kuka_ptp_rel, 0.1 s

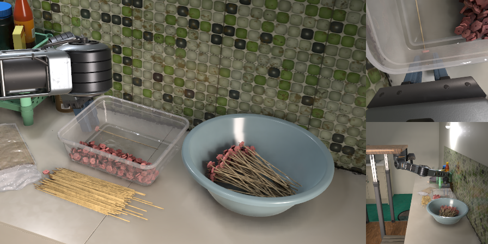R joints 53 88 -107 99 -106 86 142, 839 -145 16, -1 -30 -95, -100 6 0, 28. Torso joints 241. Camera -210 -782 794, 80 28 -53, 36 -93 5

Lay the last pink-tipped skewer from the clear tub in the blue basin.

PTP_REL {A1 0.18, A2 0.18, A3 -0.12, A4 0.12, A5 -0.31, A6 0.01, A7 0.01}
